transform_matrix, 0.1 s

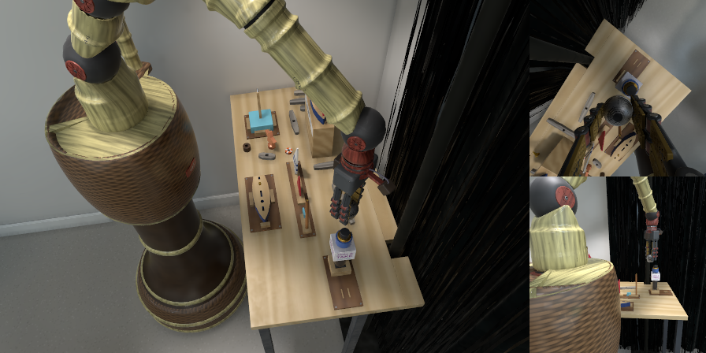R 684 -81 266, -1 1 -100, -45 -89 -1, 49. Camera 710 -626 1098, -24 56 -80, 95 30 -7
matrix: 0.894 -0.448 -0.013 0.684 -0.448 -0.894 0.014 -0.081 -0.018 -0.007 -1.000 0.266; gripper: 0.049

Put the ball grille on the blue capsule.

matrix: 0.930 -0.368 -0.009 0.689 -0.368 -0.930 0.007 -0.115 -0.011 -0.003 -1.000 0.251; gripper: 0.040
